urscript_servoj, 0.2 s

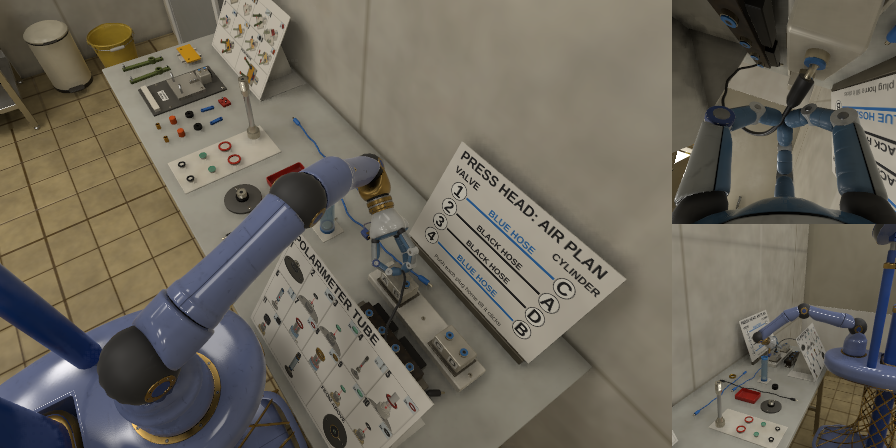R joints -16 71 14 59 -60 99 63, 578 18 133, -14 -87 -48, 96 -24 15, 5, tips 0 -11 132, 7 6 132, -8 6 132. Torso joints 593. Base. Camera 202 -321 982, 30 51 -81, 86 -50 0
servoj([-0.2819, 1.2425, 0.2470, 1.0360, -1.0392, 1.7234, 1.1045])
rq_move(247)
set_thumb([0.000, -0.011, 0.132])
set_index([0.007, 0.006, 0.132])
set_middle([-0.008, 0.006, 0.132])
set_torso([0.593])
set_base([0.000, 0.000, 0.0000])

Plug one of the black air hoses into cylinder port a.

servoj([-0.2852, 1.2471, 0.2470, 1.0271, -1.0387, 1.7272, 1.1010])
rq_move(255)
set_thumb([0.000, -0.007, 0.130])
set_index([0.002, 0.001, 0.128])
set_middle([-0.004, 0.003, 0.128])
set_base([0.000, 0.000, 0.0003])
